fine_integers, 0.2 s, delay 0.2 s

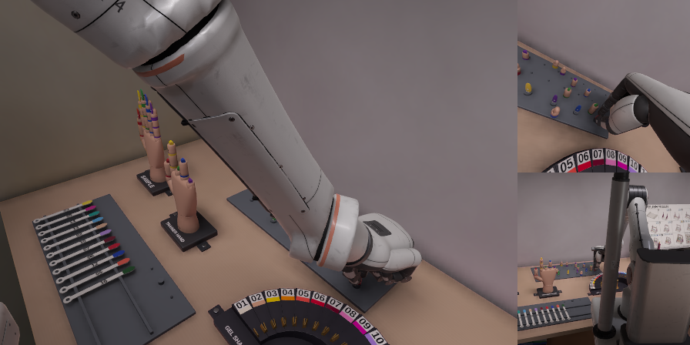R 730 108 47, 14 12 -98, 97 16 16, 0, tips 21 55 177, 23 77 179, 9 62 105, -14 57 94, -31 55 85. Base. Camera 372 -213 548, 34 77 -54, 92 -40 2
72958,10828,4695,19971,23752,2862,0,2128,5540,17656,2317,7678,17894,879,6202,10533,-1398,5724,9387,-3051,5530,8502,0,0,0

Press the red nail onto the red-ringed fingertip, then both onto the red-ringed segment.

72950,10836,4696,19972,23753,2860,0,2225,6651,17280,2535,6369,17401,878,6102,10033,-1398,5724,8987,-2951,5630,8102,-3,-5,0
